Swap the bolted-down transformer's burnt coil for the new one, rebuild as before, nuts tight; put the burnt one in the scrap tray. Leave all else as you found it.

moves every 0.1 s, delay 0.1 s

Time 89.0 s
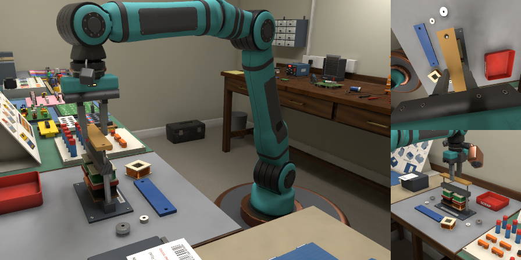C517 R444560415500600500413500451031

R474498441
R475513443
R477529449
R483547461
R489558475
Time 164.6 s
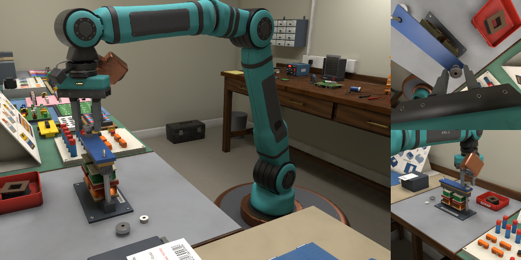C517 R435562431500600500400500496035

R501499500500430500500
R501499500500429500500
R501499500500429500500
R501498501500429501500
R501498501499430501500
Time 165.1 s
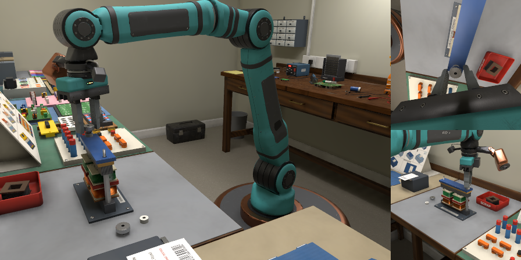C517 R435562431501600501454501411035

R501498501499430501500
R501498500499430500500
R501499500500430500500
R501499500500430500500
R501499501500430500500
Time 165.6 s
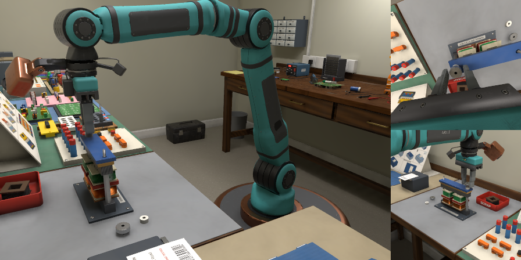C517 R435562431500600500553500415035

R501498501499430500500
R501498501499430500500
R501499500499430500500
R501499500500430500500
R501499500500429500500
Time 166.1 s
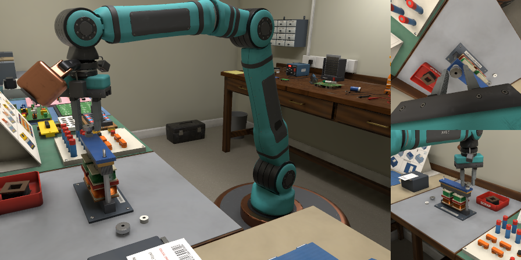C517 R435562431500600500600500493035

R501499501500429500500
R501499501500430500500
R501499501500430499500
R501499500501430499500
R501499500501430500500
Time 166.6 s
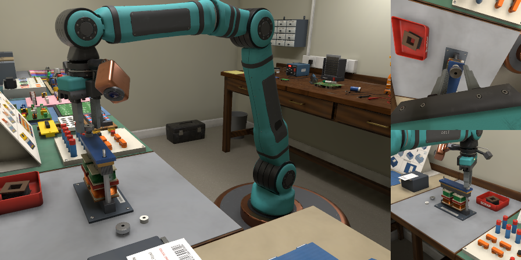C517 R436562431499600500556501583035

R501499500500430500500
R501498501500433500500
R501498501500453500500
R501499500501475500500
R501499500
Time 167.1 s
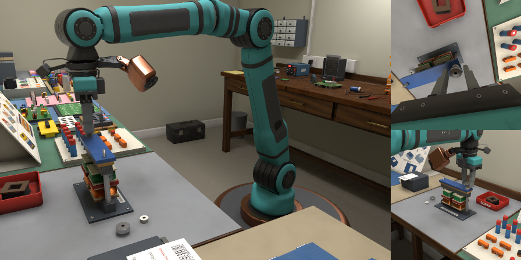C517 R435562431500600499463501593035

hold
hold
R501498501500524500487
R501498500500547500500
R501499500500565500500
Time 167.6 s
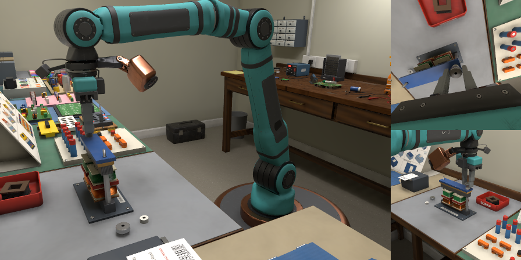C517 R436562431500600500468500595026

R501499500500570501500
R501499500500570501500
R501499501500571501496
R501499501499570500500
R501499501499570501500
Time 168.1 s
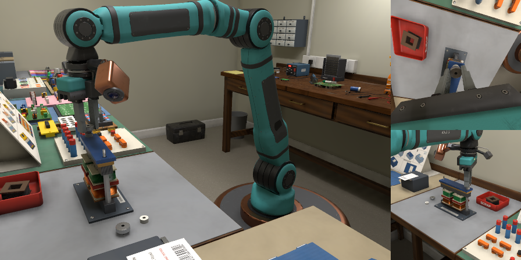C517 R436562431500600501565499576025

R501499501499570501500
R501499501500571501500
R501499500500571501500
R501499501500570501500
R501499501500570501500
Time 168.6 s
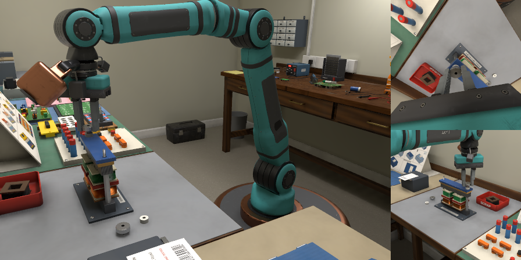C517 R436562431500600500598500482025

R501499501500570501500
R501499501500571500500
R501499501500570500500
R501499501501570500500
R501499501501570500500
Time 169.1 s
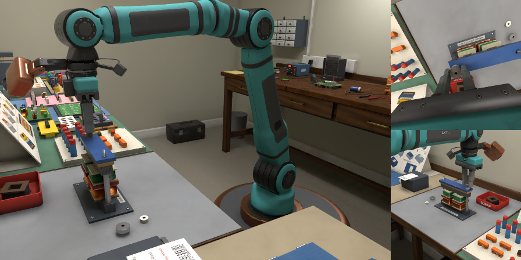C517 R436562431500600499544499410025

R501499501501571500500
R501499500501571500500
R501499500501570500500
R501499500500570500500
R501499501500570500500
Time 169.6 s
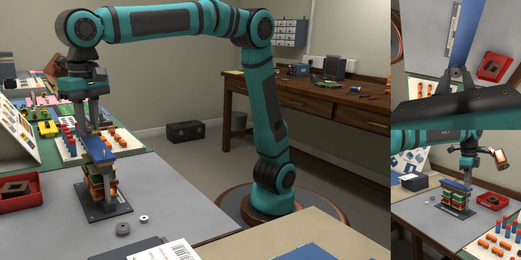C517 R436562431500600500444500417025

R501499501500570499500
R501499501500570499500
R501499501500570499500
R501499500500571499500
R501499500500563499500
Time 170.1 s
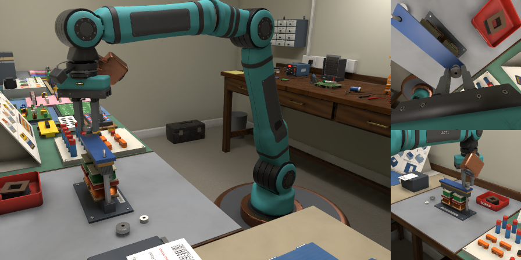C517 R436562431500600500400500506025

R501499500500524500500
R501499500500479500510
R501499501500445500500
R501499501500432499500
R501498501500430500500
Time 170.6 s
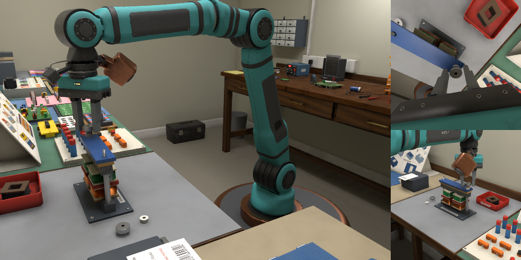C517 R435562431500600500401500517035

R501498500500429500500
R501498500500429500500
R501498500500429500500
R501499500500430500500
R501499501499430501500
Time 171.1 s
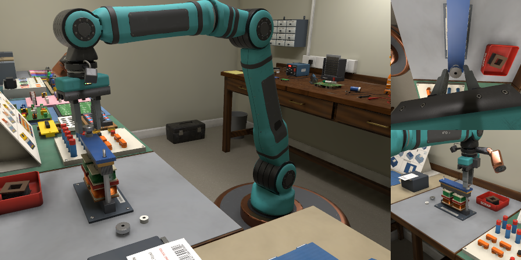C517 R435562431501600500429501430035

R501499501499430501500
R501498501499430501500
R501498500500430500500
R501499500500430500500
R501499500500430500500
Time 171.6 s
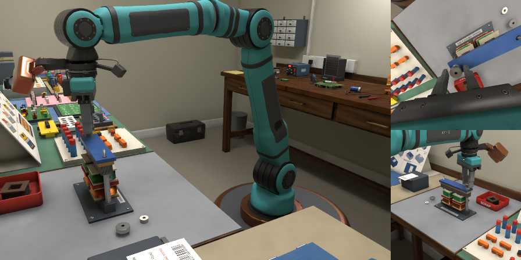C517 R435562431500600500524500403035

R501499501499430500500
R501498501499430500500
R501499501499429500500
R501499500500429500500
R501499500500430500500
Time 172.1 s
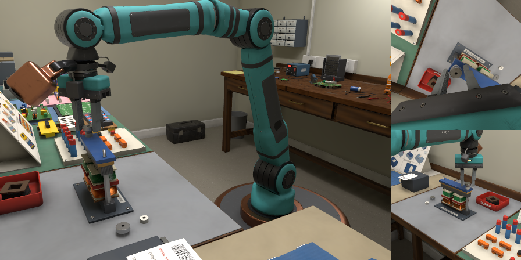C517 R435562431500600500596500472035

R501498500500430500500
R501499501500430499500
R501499501500430499500
R501499501500430499500
R501499500500430500500
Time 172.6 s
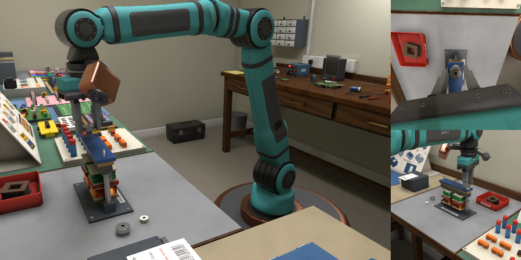C517 R436562431500600500572500569035

R501498500500430500500
R501498500500430500500
R501499500501433500500
R501499501501452500500
hold
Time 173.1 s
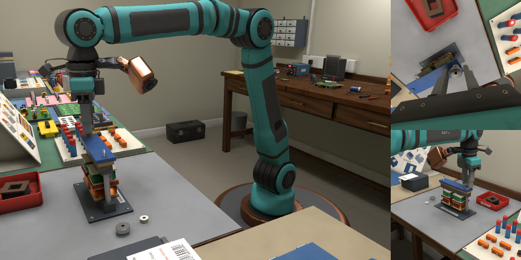C517 R435562431500600500469500595035

R501498500500493500500
hold
R501499500
R501499501500504500487
R501499501500523500500
R501499501500546500500
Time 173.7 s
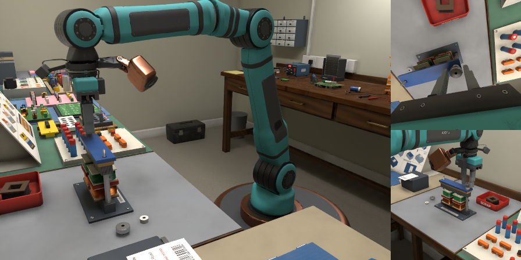C517 R436562431500600500457500590035

R501499500500563500500
R501499500500569500500
R501498500500570500500
R501498500499570500500
R501498501500570501500
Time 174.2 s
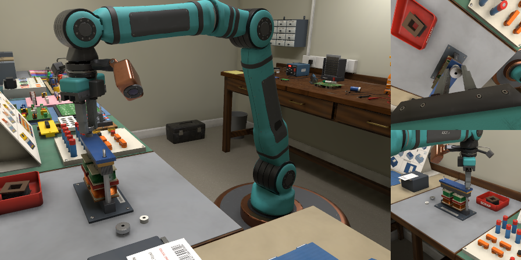C517 R436562431500600500528499596027

R501498501500570501494
R501498501500570501500
R501498501500570501500
R501498501500571501500
R501498501500571501500
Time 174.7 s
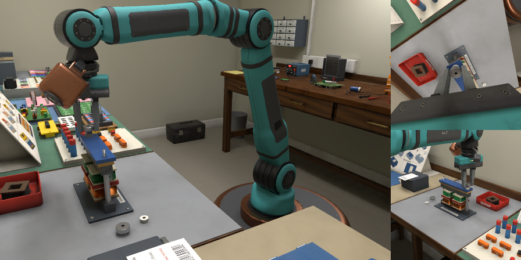C517 R436562431501600500599499514027

R501498501500571501500
R501498501500570501500
R501498501500570501500
R501498501500570500500
R501498501501570500500
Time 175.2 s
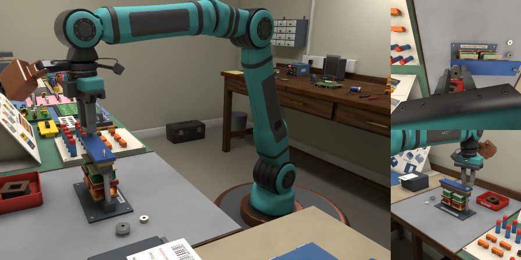C517 R436562431500600500562500421027

R501498501501570500500
R501498501501570500500
R501498501501570500500
R501498501501571500500
R501498501500571500500
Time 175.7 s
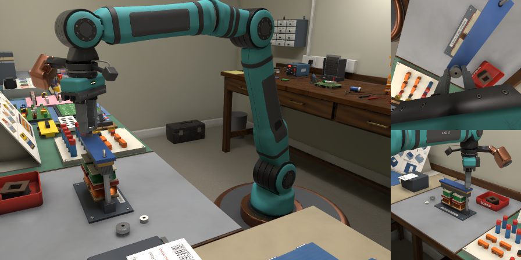C517 R436562431500600500463500407027

R501498500500571500500
R501498500500570499500
R501498500500570499500
R501499501500570499500
R501498501500570499500
